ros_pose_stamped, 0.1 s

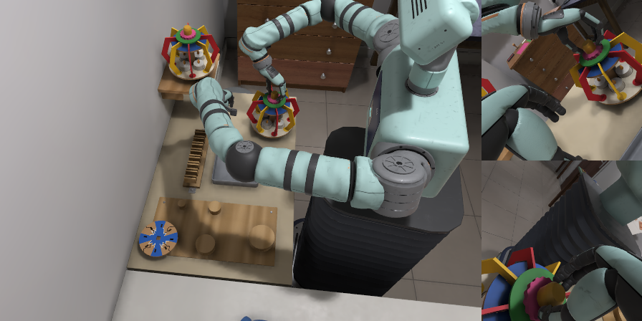R 369 -262 175, 0 1 -100, -89 46 0, 31, tips 13 18 105, 18 61 106, 3 61 106. L 499 -103 211, -2 -3 -100, 5 100 -3, 61, tips 13 -3 105, 18 -76 105, 3 -76 105. Base. Camera 243 674 1082, 15 -56 -81, -97 -25 0
right_pose: {position: {x: 0.3686, y: -0.2621, z: 0.1751}, orientation: {x: -0.521, y: 0.853, z: 0.003, w: 0.002}}
right_gripper: {position: 0.0306}
right_thumb: {thumb_x: 0.0131, thumb_y: 0.0176, thumb_z: 0.1049}
right_index: {index_x: 0.0182, index_y: 0.0608, index_z: 0.1057}
right_middle: {middle_x: 0.0032, middle_y: 0.0608, middle_z: 0.1055}
left_pose: {position: {x: 0.4990, y: -0.1035, z: 0.2108}, orientation: {x: -0.024, y: -1.000, z: 0.017, w: 0.011}}
left_gripper: {position: 0.0606}
left_thumb: {thumb_x: 0.0127, thumb_y: -0.0027, thumb_z: 0.1047}
left_index: {index_x: 0.0177, index_y: -0.0756, index_z: 0.1054}
left_middle: {middle_x: 0.0033, middle_y: -0.0763, middle_z: 0.1055}
base: {forward: 0.0000, left: 0.0000, turn_left: 0.000}

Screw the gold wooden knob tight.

right_pose: {position: {x: 0.3678, y: -0.2623, z: 0.1744}, orientation: {x: -0.518, y: 0.856, z: 0.000, w: 0.000}}
right_gripper: {position: 0.0178}
right_thumb: {thumb_x: 0.0131, thumb_y: 0.0246, thumb_z: 0.1049}
right_index: {index_x: 0.0182, index_y: 0.0548, index_z: 0.1057}
right_middle: {middle_x: 0.0032, middle_y: 0.0548, middle_z: 0.1055}
left_pose: {position: {x: 0.4992, y: -0.1031, z: 0.2107}, orientation: {x: -0.024, y: -1.000, z: 0.017, w: 0.011}}
left_gripper: {position: 0.0610}
left_thumb: {thumb_x: 0.0127, thumb_y: -0.0025, thumb_z: 0.1046}
left_index: {index_x: 0.0176, index_y: -0.0758, index_z: 0.1054}
left_middle: {middle_x: 0.0034, middle_y: -0.0761, middle_z: 0.1055}
